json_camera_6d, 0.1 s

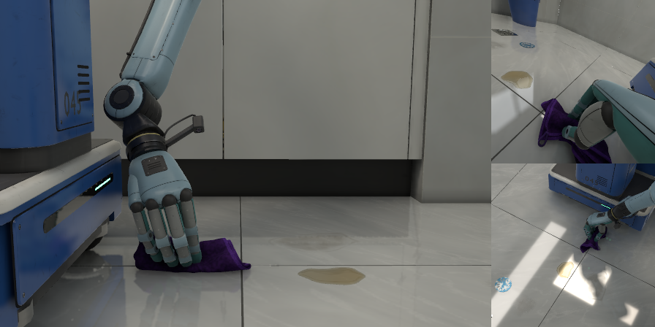R -81 133 811, 27 95 16, 22 10 -97, 13, tips 18 34 148, 20 64 150, 4 65 149, -15 60 145, -33 61 130. Camera 282, 0 -99 -15
{"arm": {"position": [-0.081, 0.133, 0.811], "rotation": [0.936, -0.299, 0.185, 0.224, 0.101, -0.969], "gripper": 0.013, "thumb": [0.018, 0.034, 0.148], "index": [0.020, 0.064, 0.150], "middle": [0.004, 0.065, 0.149], "ring": [-0.015, 0.060, 0.145], "little": [-0.033, 0.061, 0.130]}}

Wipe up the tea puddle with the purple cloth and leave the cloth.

{"arm": {"position": [-0.079, 0.110, 0.807], "rotation": [0.937, -0.299, 0.181, 0.220, 0.102, -0.970], "gripper": 0.000, "thumb": [0.022, 0.070, 0.135], "index": [0.023, 0.041, 0.141], "middle": [0.005, 0.055, 0.145], "ring": [-0.014, 0.056, 0.143], "little": [-0.033, 0.061, 0.130]}}
